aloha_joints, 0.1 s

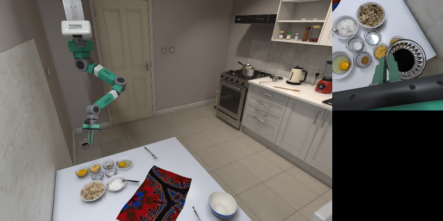R joints -53 66 107 100 -44 -48 129, 560 -78 213, 51 -28 -82, -26 -95 16, 7. Torso joints 321. Base. Camera 1707 -40 958, -81 38 -44, 43 90 -1
[-0.919, 1.156, 1.874, 1.746, -0.763, -0.833, 2.256, 0.06, 0.321, 0.000, 0.000, 0.000]

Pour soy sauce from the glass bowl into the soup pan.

[-1.032, 1.207, 1.859, 1.823, -0.788, -0.875, 2.222, 0.00, 0.321, 0.000, 0.000, 0.000]
